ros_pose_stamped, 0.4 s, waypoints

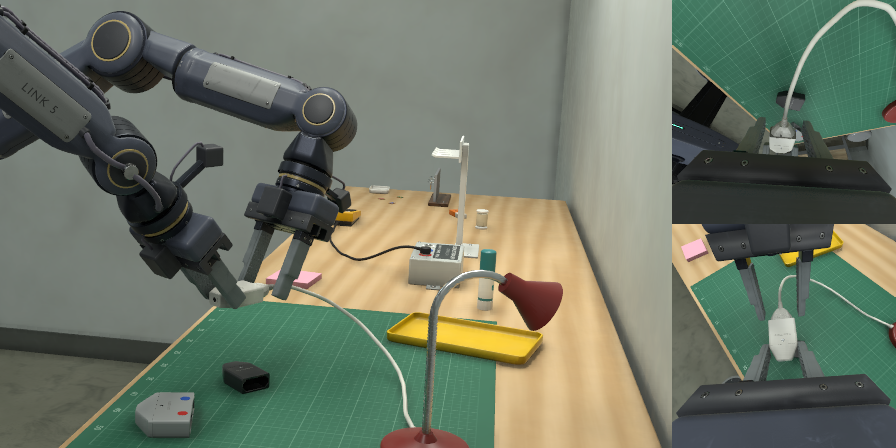R 509 -80 118, 45 45 -77, 70 -71 -1, 39. L 558 -31 116, -32 -33 -89, 72 -69 0, 52. Camera 605 -1149 422, 3 98 -20, 100 -3 4
right_pose: {position: {x: 0.5090, y: -0.0802, z: 0.1183}, orientation: {x: -0.870, y: -0.357, z: -0.312, w: 0.132}}
right_gripper: {position: 0.0391}
left_pose: {position: {x: 0.5583, y: -0.0305, z: 0.1162}, orientation: {x: 0.895, y: 0.380, z: -0.216, w: 0.090}}
left_gripper: {position: 0.0520}

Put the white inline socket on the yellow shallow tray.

right_pose: {position: {x: 0.5090, y: -0.0802, z: 0.1185}, orientation: {x: -0.870, y: -0.357, z: -0.313, w: 0.132}}
right_gripper: {position: 0.0293}
left_pose: {position: {x: 0.5432, y: -0.0461, z: 0.1176}, orientation: {x: 0.857, y: 0.357, z: -0.344, w: 0.140}}
